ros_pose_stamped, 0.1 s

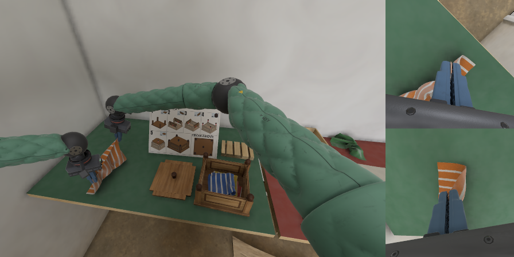R 843 298 171, 7 22 -97, -27 -93 -23, 2. L 628 364 129, 1 2 -100, -23 97 2, 2. Camera 152 -4 727, 79 -10 -60, -13 -99 1
right_pose: {position: {x: 0.8434, y: 0.2978, z: 0.1714}, orientation: {x: -0.983, y: 0.141, z: -0.018, w: 0.115}}
right_gripper: {position: 0.0019}
left_pose: {position: {x: 0.6278, y: 0.3639, z: 0.1293}, orientation: {x: -0.117, y: 0.993, z: 0.010, w: 0.008}}
left_gripper: {position: 0.0023}

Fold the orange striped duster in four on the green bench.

right_pose: {position: {x: 0.8384, y: 0.2802, z: 0.1556}, orientation: {x: -0.981, y: 0.140, z: -0.021, w: 0.136}}
right_gripper: {position: 0.0027}
left_pose: {position: {x: 0.6229, y: 0.3466, z: 0.1177}, orientation: {x: -0.133, y: 0.991, z: 0.014, w: 0.009}}
